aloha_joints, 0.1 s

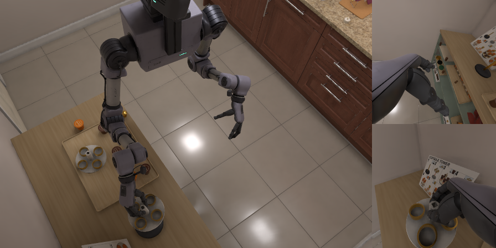R joints 10 17 114 5 -75 66, 562 -352 259, 43 38 -82, 66 -75 0, 17, tips 15 32 123, 22 63 125, 5 66 125, -12 43 55, -28 40 51. L joints -17 -3 140 26 -86 37, 357 142 208, -2 -72 -69, -95 -20 23, 96, tips 15 12 123, 26 -105 124, 5 -106 125, -16 -106 122, -40 -102 103. Torso joints 713. Base. Camera 972 -397 1614, -44 24 -87, 45 89 2
[-0.297, -0.052, 2.451, 0.446, -1.506, 0.648, 1.00, 0.015, 0.012, 0.123, 0.026, -0.105, 0.124, 0.005, -0.106, 0.125, -0.016, -0.106, 0.122, -0.040, -0.102, 0.103, 0.171, 0.294, 1.984, 0.086, -1.316, 1.156, 0.18, 0.015, 0.032, 0.123, 0.022, 0.063, 0.125, 0.005, 0.066, 0.125, -0.012, 0.043, 0.055, -0.028, 0.040, 0.051, 0.713, 0.000, 0.000, 0.000]

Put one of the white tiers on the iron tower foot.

[-0.297, -0.044, 2.451, 0.450, -1.503, 0.653, 1.00, 0.015, 0.012, 0.123, 0.026, -0.105, 0.124, 0.005, -0.106, 0.125, -0.016, -0.106, 0.122, -0.040, -0.102, 0.103, 0.184, 0.237, 1.961, -0.002, -1.325, 1.100, 0.02, 0.017, 0.054, 0.114, 0.021, 0.054, 0.122, 0.005, 0.051, 0.119, -0.012, 0.043, 0.055, -0.028, 0.040, 0.050, 0.713, 0.000, 0.000, 0.000]
